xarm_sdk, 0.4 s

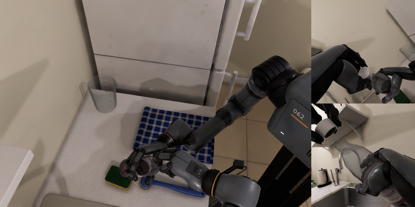R 569 -228 197, 72 60 -34, 67 -47 58, 34, tips 15 23 125, 27 85 126, 6 61 124, -15 74 120. L 515 -179 311, 29 -57 -77, -33 70 -64, 22, tips 17 -27 123, 25 -68 125, 6 -62 124, -14 -42 56. Camera 741 102 1021, -35 -52 -78, -83 56 0
right.set_servo_cartesian([568.8, -227.7, 197.4, 120.8, -47.8, 106.0])
right.set_gripper_position(298)
right.move_thumb(15.0, 23.0, 125.0)
right.move_index(27.0, 85.3, 126.3)
right.move_middle(5.6, 60.9, 124.3)
right.move_ring(-15.0, 73.6, 120.2)
left.set_servo_cartesian([515.4, -178.8, 310.6, -140.5, 1.0, -154.2])
left.set_gripper_position(193)
left.move_thumb(17.4, -26.9, 123.3)
left.move_index(25.4, -68.2, 124.7)
left.move_middle(5.6, -62.3, 124.0)
left.move_ring(-13.5, -42.4, 56.3)

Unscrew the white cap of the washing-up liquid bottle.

right.set_servo_cartesian([568.8, -227.5, 198.6, 120.9, -47.5, 105.9])
right.set_gripper_position(163)
right.move_thumb(16.1, 40.8, 122.5)
right.move_index(30.9, 76.4, 126.8)
right.move_middle(5.6, 56.3, 123.2)
right.move_ring(-15.1, 73.4, 120.2)
left.set_servo_cartesian([515.1, -177.3, 312.4, -140.6, 1.1, -154.3])
left.set_gripper_position(56)
left.move_thumb(20.3, -54.2, 113.6)
left.move_index(24.5, -50.8, 119.7)
left.move_middle(5.6, -51.9, 119.6)
left.move_ring(-13.4, -42.1, 57.0)
